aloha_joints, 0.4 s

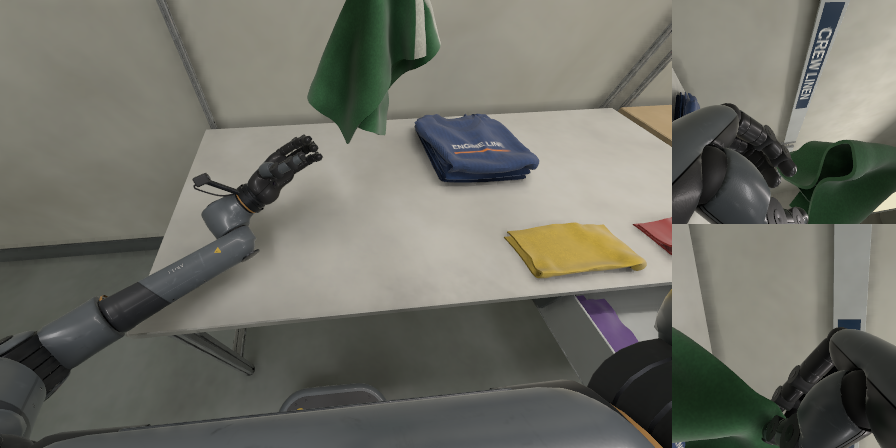R joints 130 56 -86 104 78 -99 35, 559 -94 1325, 22 -67 -71, 95 31 1, 2, tips 19 33 123, 24 53 126, 6 52 125, -13 48 121. L joints 25 48 -50 106 24 35 146, 528 21 1075, -26 -76 59, -92 38 7, 28, tips 17 -25 123, 26 -69 125, 6 -70 125, -15 -71 121. Torso joints 617. Base. Head -5 52. Camera 125 -6 1365, 61 -5 -79, -9 -100 0
[0.433, 0.845, -0.872, 1.851, 0.418, 0.619, 2.545, 0.29, 0.017, -0.025, 0.123, 0.026, -0.069, 0.125, 0.006, -0.070, 0.125, -0.015, -0.071, 0.121, 2.267, 0.977, -1.504, 1.817, 1.358, -1.720, 0.609, 0.03, 0.019, 0.033, 0.123, 0.024, 0.053, 0.126, 0.006, 0.052, 0.125, -0.013, 0.048, 0.121, 0.617, 0.000, 0.000, 0.000, -0.086, 0.909]

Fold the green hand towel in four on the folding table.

[0.506, 0.811, -0.944, 1.805, 0.449, 0.683, 2.652, 0.32, 0.016, -0.023, 0.123, 0.025, -0.070, 0.125, 0.006, -0.071, 0.125, -0.015, -0.071, 0.121, 2.264, 1.014, -1.476, 1.840, 1.362, -1.681, 0.548, 0.00, 0.023, 0.074, 0.101, 0.022, 0.024, 0.111, 0.006, 0.039, 0.118, -0.012, 0.048, 0.120, 0.617, 0.000, 0.000, 0.000, -0.086, 0.908]
